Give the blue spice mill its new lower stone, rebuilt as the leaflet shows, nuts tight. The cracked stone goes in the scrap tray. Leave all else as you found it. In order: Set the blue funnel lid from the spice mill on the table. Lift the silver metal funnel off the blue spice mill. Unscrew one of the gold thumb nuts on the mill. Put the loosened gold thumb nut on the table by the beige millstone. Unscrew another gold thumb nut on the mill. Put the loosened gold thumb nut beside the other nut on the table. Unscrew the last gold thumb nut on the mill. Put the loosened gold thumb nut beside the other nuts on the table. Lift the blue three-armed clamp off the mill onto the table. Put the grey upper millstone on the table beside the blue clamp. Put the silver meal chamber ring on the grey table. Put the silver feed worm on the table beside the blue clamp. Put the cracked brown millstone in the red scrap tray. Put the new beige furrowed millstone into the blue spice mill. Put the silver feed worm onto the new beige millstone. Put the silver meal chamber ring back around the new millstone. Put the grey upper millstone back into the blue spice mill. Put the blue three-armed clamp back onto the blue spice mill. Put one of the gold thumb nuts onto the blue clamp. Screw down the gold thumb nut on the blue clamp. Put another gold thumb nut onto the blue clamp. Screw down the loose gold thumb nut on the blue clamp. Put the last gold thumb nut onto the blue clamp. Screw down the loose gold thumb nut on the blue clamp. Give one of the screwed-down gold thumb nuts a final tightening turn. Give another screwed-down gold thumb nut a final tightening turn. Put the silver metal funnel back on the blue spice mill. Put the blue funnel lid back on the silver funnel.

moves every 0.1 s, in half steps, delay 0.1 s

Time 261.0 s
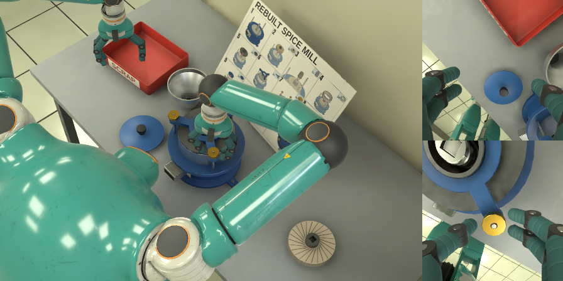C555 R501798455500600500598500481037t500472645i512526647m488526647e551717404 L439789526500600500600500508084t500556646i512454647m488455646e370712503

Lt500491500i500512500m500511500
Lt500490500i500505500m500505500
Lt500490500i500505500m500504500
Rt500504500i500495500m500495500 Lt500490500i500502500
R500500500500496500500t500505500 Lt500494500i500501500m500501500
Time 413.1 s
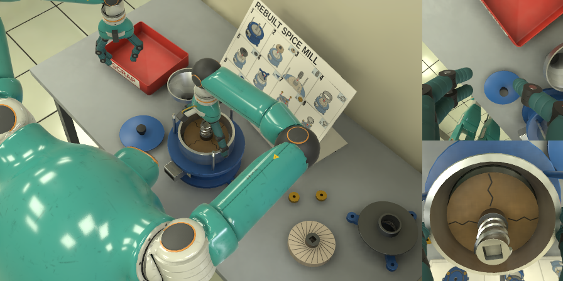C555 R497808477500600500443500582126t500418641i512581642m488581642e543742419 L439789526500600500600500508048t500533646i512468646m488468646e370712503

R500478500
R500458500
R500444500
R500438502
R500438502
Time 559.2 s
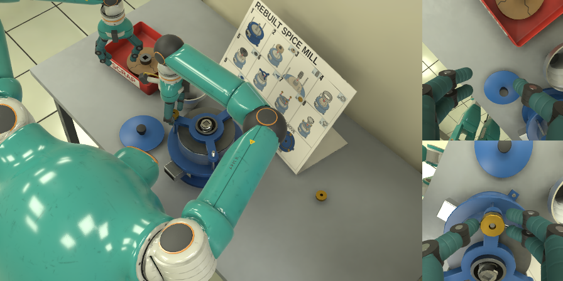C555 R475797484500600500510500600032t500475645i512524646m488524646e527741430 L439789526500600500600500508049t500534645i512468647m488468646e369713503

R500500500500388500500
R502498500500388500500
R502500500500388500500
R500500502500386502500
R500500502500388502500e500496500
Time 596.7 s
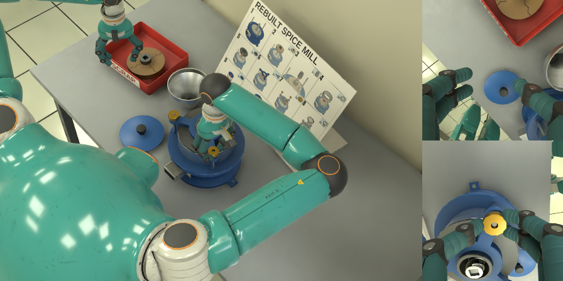C555 R502797455500600500412500453021t500482645i512519646m488519646e556743403 L439789526500600500600500508049t500534645i512468647m488468646e369713504

R498500500500612500500
R498500500500610500500e500496500
R498500500500610500500
R496500501500612500500
R498500502500612500500
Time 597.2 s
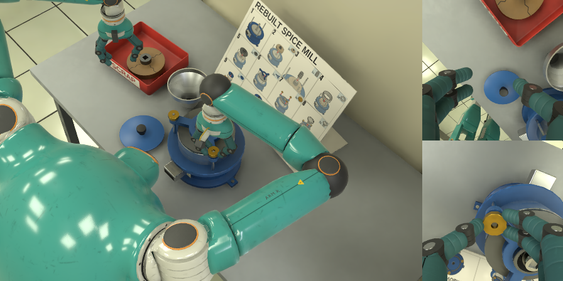C555 R502797455500600500416500554021t500482645i512519646m488519646e556743403 L439789526500600500600500508049t500534645i512468647m488468646e369713504

R498500502500612500500
R498500502500612500500e500494500
R498500502500612500500
R499500504500610500500
R499500504500610500500
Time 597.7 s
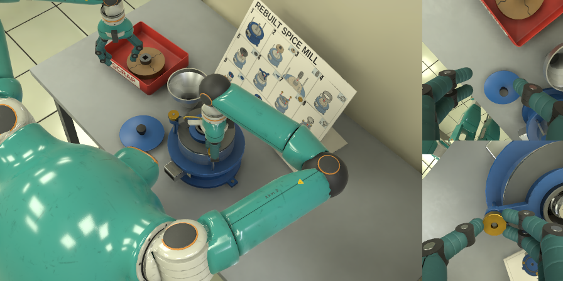C555 R501797455500600500507500600021t500481645i512519646m488519646e556743403 L439789526500600500600500508049t500534645i512468647m488468646e369713504

R499500504500612498500
R500500502500610498500
R502500502500610500500e500494500
R502500502500612500500
R502500502500612498500
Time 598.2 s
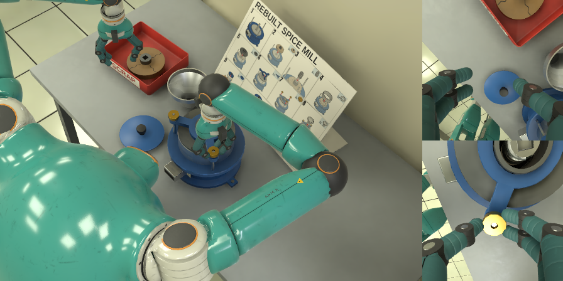C555 R501797455500600500590500543021t500481645i512519646m488519646e556742403 L439789526500600500600500508049t500534645i512468647m488468646e369713504

R502500502500612498500
R502500502500604500500
R502500500500564500500
R502500500500522500500
hold
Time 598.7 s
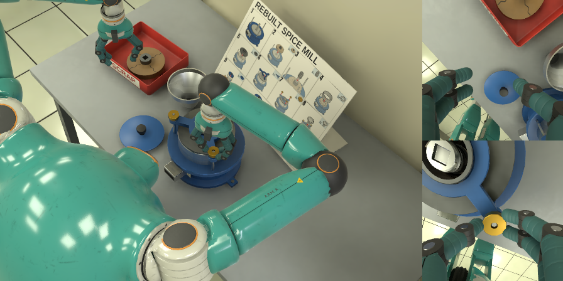C555 R501797455500600500593500464021t500481645i512519646m488519646e555742403 L439789526500600500600500508049t500534645i512468647m488468646e369713504

hold
R502502500500496500500t500509497i500493497m500494498
R502502500500490500500t500503499i500498499m500498499
R502500500500482500500t500499500i500501500m500501500
R502500500500470500500t500498500i500502500m500502500
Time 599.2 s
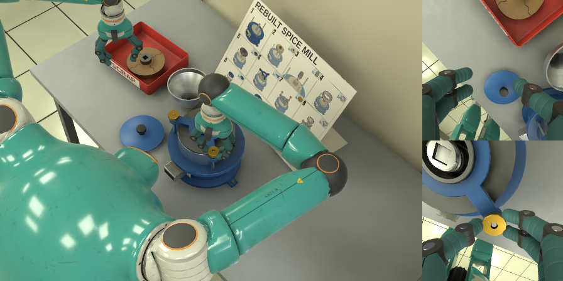C555 R501797455500600500595500469022t500480645i512519646m488519646e555742403 L439789526500600500600500508049t500534645i512468647m488468646e369713504

R500502500500438500500t500497500i500503500m500504500e500494500
R500502498500406500500t500497500i500504500m500504500
R500500498500392500500i500503500
R500500498500388500500m500501500
R498500500500386500500t500499499
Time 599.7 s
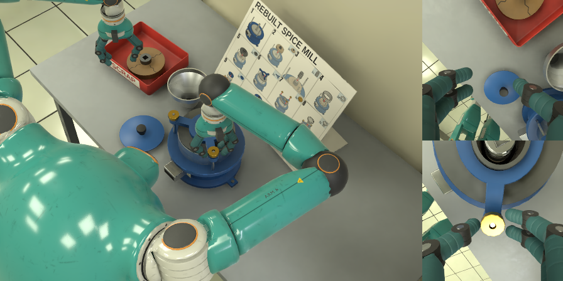C555 R501797455500600500591500542030t500476646i512523646m488524646e556742403 L439789526500600500600500508049t500534645i512468647m488468646e369713504

R500500500500386502500t500499500
R500500500500388502500m500500501
R502500500500390500500i500501501m500501501
R500500500500390500500t500499500e500494500
R500500500500388500500
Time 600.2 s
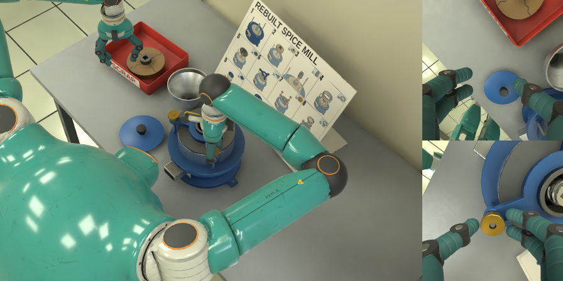C555 R501797455500600500506500600032t500475646i512524646m488524647e556743403 L439789526500600500600500508049t500534645i512468647m488468646e369713504

R502498500500390500500
R502500500500388500500
R502500500500388500500
R500500500500388502500
R500500502500388502500
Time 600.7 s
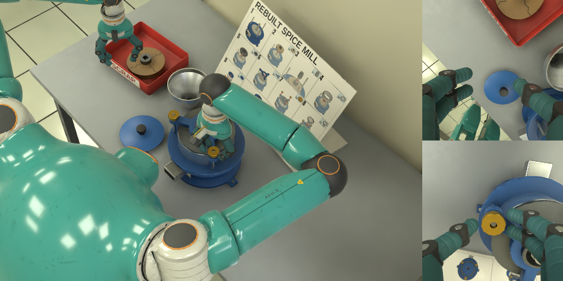C555 R502797455500600500416500554033t500474645i512525647m488524647e556743403 L439789526500600500600500508049t500534645i512468647m488468646e369713504

R500500502502388500500
R500500500502388500500e500496500
R500500500500388500500
R500500502500388500500
R500500502500390500500
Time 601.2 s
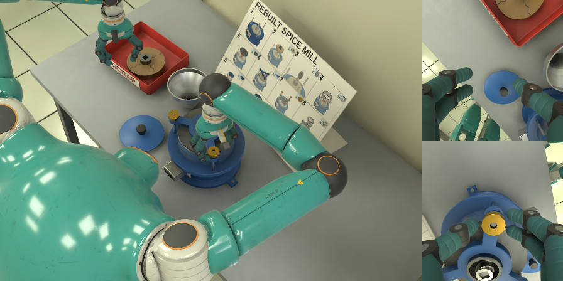C555 R502797455500600500408500461033t500474645i512525647m488524647e556743403 L439789526500600500600500508049t500534645i512468647m488468646e369713504

R500500500500390500500
R500500500500388500500
R498500500500388500500e500496500
R498500500500388502500
R500500500500388502500
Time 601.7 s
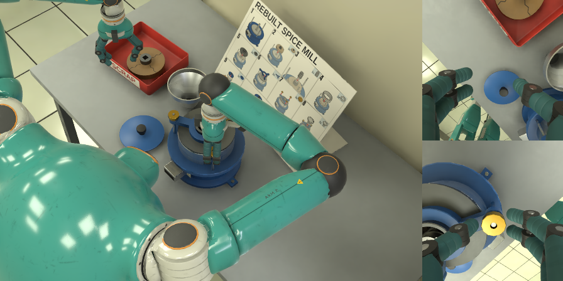C555 R501797455500600500500500400033t500474645i512525647m488524647e555744404 L439789526500600500600500508049t500534645i512468647m488468646e369713504

R500502500502398500500
R500500500502438500500
R500500500500478500500
hold
hold
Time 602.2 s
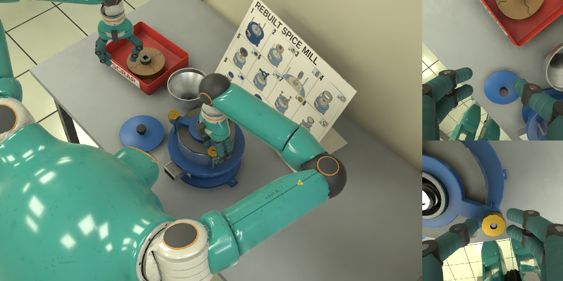C555 R501797455500600500557500418033t500474645i512525647m488524647e555744403 L439789526500600500600500508049t500534645i512468647m488468646e369713504

R500498500500504500500t500504500i500495500m500495500
R500498500500508500500t500505500i500494500
R500498500500510500500t500505500i500494500m500495500
R500500500500510500500t500505500i500494500m500494500
R500500500500508500500t500502500i500494500m500494500
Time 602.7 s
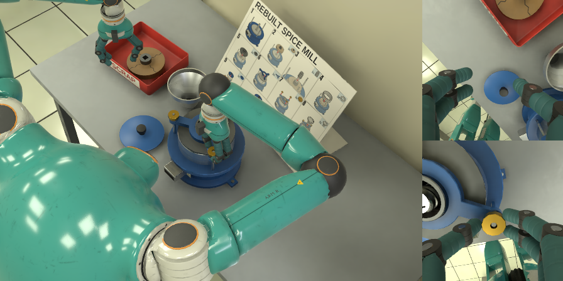C555 R501797455500600500552500415024t500478646i512520647m488520647e555744404 L439789526500600500600500508049t500534645i512468647m488468646e369713504

R500500500500516500500t500502499i500497499m500498499
R500500500500554500500t500507497i500494497m500495497
R500500502500592500500t500513495i500491496m500491496e500494500
R500500502500608500500t500514495i500490496m500490496
R500500500500612500500
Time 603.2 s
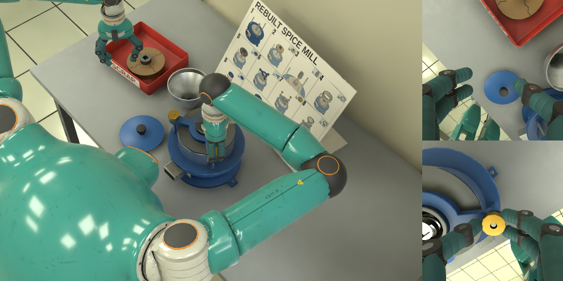C555 R501797455500600500504500400021t500480645i512518647m488519646e555744403 L439789526500600500600500508049t500534645i512468647m488468646e369713504

R500498500500614500500t500512496m500490497
R500498500498612500500
R500500500498612500500
R500500500500614498500e500492500
R498498500500614498500
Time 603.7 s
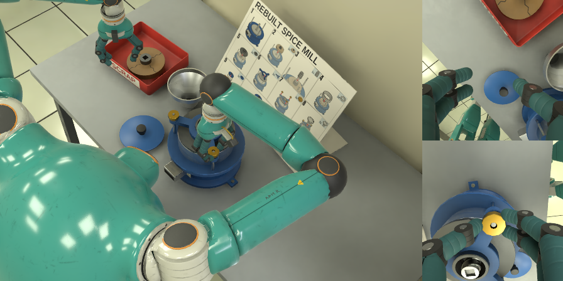C555 R502797455500600500414500449021t500480645i512518647m488518646e555744403 L439789526500600500600500508049t500534645i512468647m488468646e369713504

R498498500500612500500
R500500500500612500500
R500500500500614500500
R498500500500614500500
R498500500500612500500e500494500
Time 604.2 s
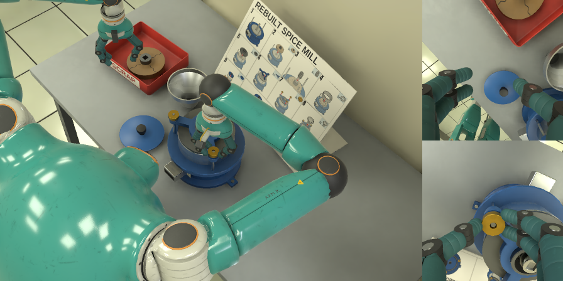C555 R501797455500600500414500551021t500480645i512518646m488518646e556743403 L439789526500600500600500508049t500534645i512468647m488468646e369713504

R498500500500612500500
R498498500500612500500
R498500500500612500500
R498500502500612500500
R500500502500612500500
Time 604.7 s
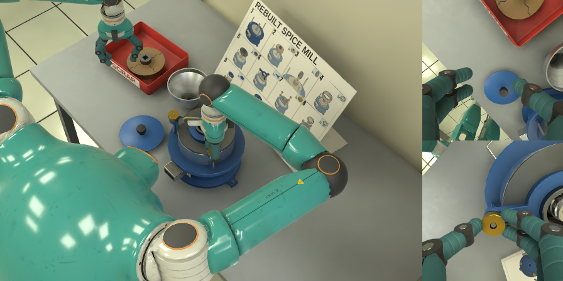C555 R501797455500600500493500600021t500480645i512517646m488518646e556743403 L439789526500600500600500508049t500534645i512468647m488468646e369713504

R500500502500612500500e500492500
R500500502500614500500
R500500502500612500500
R500500502500612500500
R500500502498612500500
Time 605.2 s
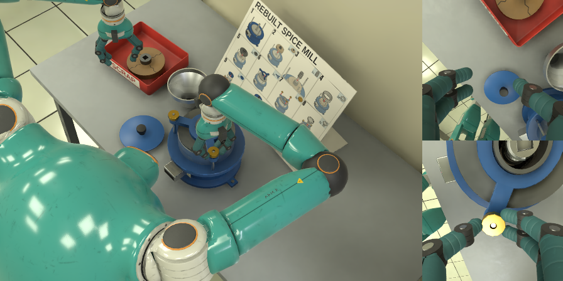C555 R501797455500600500585500553021t500480645i512517646m488518646e556742403 L439789526500600500600500508049t500534645i512468647m488468646e369713504

R500500502498612500500
R500500502500604500500
R500500500500564500500
R500498500500522500500
hold
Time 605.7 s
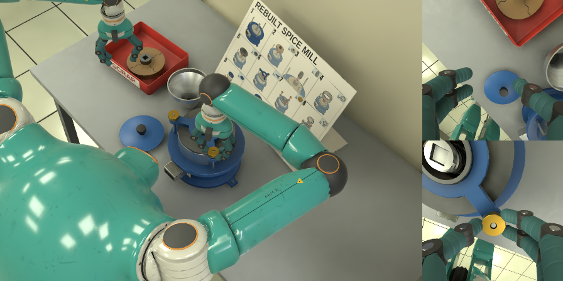C555 R501797455500600500593500464021t500480645i512518646m488518646e555743403 L439789526500600500600500508049t500534645i512468647m488468646e369713504

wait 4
R498498500
hold
hold
R498498502500496500500t500506498i500495499m500495499
R498498502500490500500t500499500i500499500m500499500e500490502
R498498500500484500500t500498500i500501500m500501500
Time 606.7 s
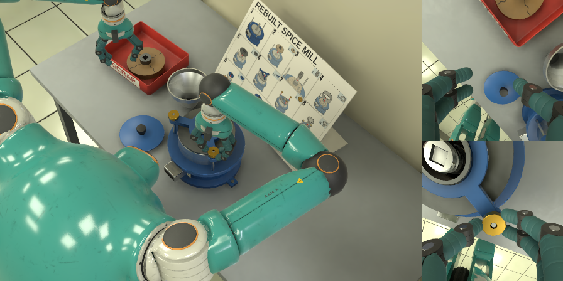C555 R501797455500600500594500465021t500480645i512518647m488519647e555742404 L439789526500600500600500508049t500534645i512468647m488468646e369713504

R498498500500470500500t500497500i500502499m500502499
R500500500502438500500t500496500i500503499m500504499
R500500500502406500500t500497500
R500500500500392500500i500502500m500503500
R500500500500388500500i500503500
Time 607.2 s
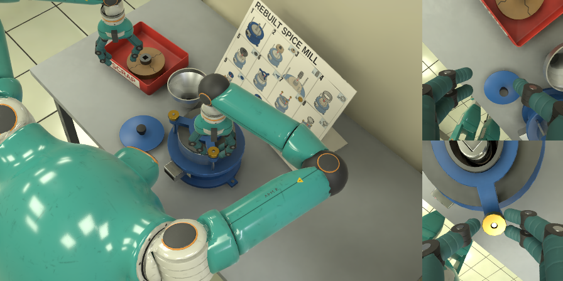C555 R501797455500600500599500512029t500476645i512522646m488522646e556742403 L439789526500600500600500508049t500534645i512468647m488468646e369713504

R500500498500388500500t500499500i500502500
R500500498500390500500
R502500500500390500500
R502500500500388500500e500496498
R502500500500388500500
